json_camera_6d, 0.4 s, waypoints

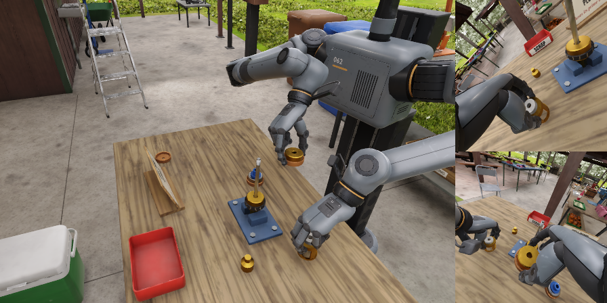R 169 10 748, 19 93 31, -88 31 -36, 32, tips 17 13 124, 26 78 125, 6 45 63, -14 43 57. L 196 210 673, 0 81 58, 88 -28 38, 38, tips 16 -20 123, 26 -75 125, 6 -74 124, -14 -42 56. Base. Camera 625, 1 -82 -58
{"right": {"position": [0.169, 0.010, 0.748], "rotation": [0.430, 0.207, -0.879, -0.881, 0.306, -0.360], "gripper": 0.032, "thumb": [0.017, 0.013, 0.124], "index": [0.026, 0.078, 0.125], "middle": [0.006, 0.045, 0.063], "ring": [-0.014, 0.043, 0.057]}, "left": {"position": [0.196, 0.210, 0.673], "rotation": [-0.470, -0.514, 0.717, 0.882, -0.278, 0.379], "gripper": 0.038, "thumb": [0.016, -0.020, 0.123], "index": [0.026, -0.075, 0.125], "middle": [0.006, -0.074, 0.124], "ring": [-0.014, -0.042, 0.056]}, "base": [0.000, 0.000, 0.000]}

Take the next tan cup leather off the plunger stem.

{"right": {"position": [0.196, 0.093, 0.825], "rotation": [0.537, 0.172, -0.826, -0.812, 0.370, -0.450], "gripper": 0.017, "thumb": [0.021, 0.042, 0.117], "index": [0.023, 0.049, 0.117], "middle": [0.006, 0.045, 0.063], "ring": [-0.013, 0.043, 0.057]}, "left": {"position": [0.196, 0.209, 0.673], "rotation": [-0.471, -0.514, 0.717, 0.882, -0.278, 0.380], "gripper": 0.023, "thumb": [0.019, -0.044, 0.117], "index": [0.025, -0.063, 0.123], "middle": [0.006, -0.062, 0.120], "ring": [-0.014, -0.042, 0.056]}, "base": [0.000, 0.000, 0.000]}
